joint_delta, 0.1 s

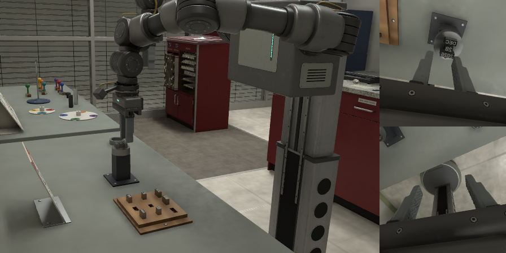R joints 132 26 -115 123 -65 28 -168, 431 -181 315, 0 0 -100, -11 -99 0, 74. L joints 100 -5 -115 73 -68 17 -7, 557 0 133, 0 0 -100, 7 -100 0, 33. Torso joints 834. Base. Camera 860 1058 464, -41 -87 -26, -91 42 4

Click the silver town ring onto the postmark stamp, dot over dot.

R460535468498495446586497 L536576516632497482546500 B500500500
